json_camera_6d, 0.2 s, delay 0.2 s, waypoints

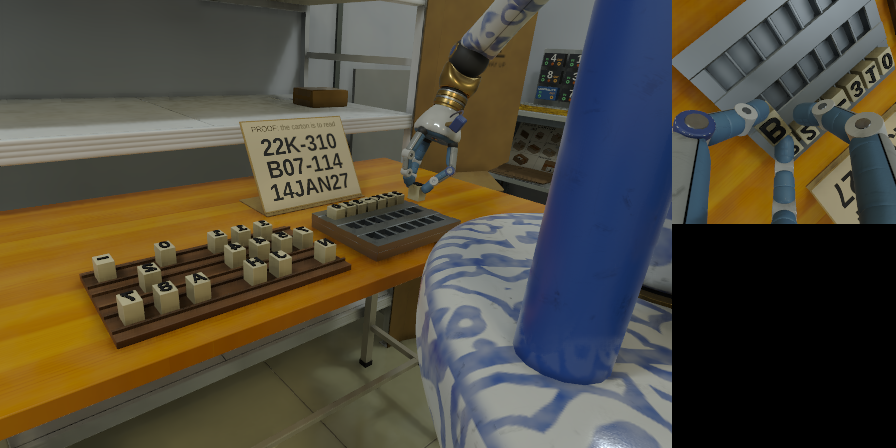R 155 -82 851, -38 92 11, -86 -39 33, 26, tips 0 -23 146, 15 9 145, -20 12 147. Base. Camera 315, 5 -93 -37
{"arm": {"position": [0.155, -0.082, 0.851], "rotation": [-0.345, -0.032, -0.938, -0.858, -0.395, 0.329], "gripper": 0.026, "thumb": [0.000, -0.023, 0.146], "index": [0.015, 0.009, 0.145], "middle": [-0.020, 0.012, 0.147]}, "base": [0.000, 0.000, 0.000]}

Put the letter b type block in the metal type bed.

{"arm": {"position": [0.154, -0.055, 0.863], "rotation": [-0.354, -0.031, -0.935, -0.855, -0.395, 0.337], "gripper": 0.010, "thumb": [0.000, -0.017, 0.144], "index": [0.014, 0.009, 0.144], "middle": [-0.013, 0.004, 0.144]}, "base": [0.001, -0.001, 0.000]}
